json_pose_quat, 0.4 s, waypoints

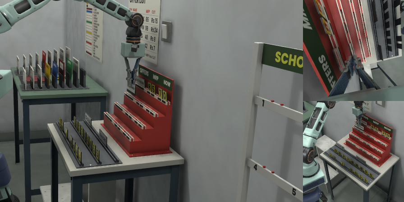R 593 293 205, 0 0 -100, -96 -29 1, 3. Base. Camera 509 -1495 572, 10 97 -24, 99 -9 5
{"arm": {"position": [0.593, 0.293, 0.205], "rotation": [0.003, 0.803, -0.595, 0.000], "gripper": 0.003}, "base": [0.000, 0.000, 0.000]}

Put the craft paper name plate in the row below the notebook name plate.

{"arm": {"position": [0.593, 0.293, 0.191], "rotation": [0.004, 0.803, -0.595, 0.002], "gripper": 0.000}}
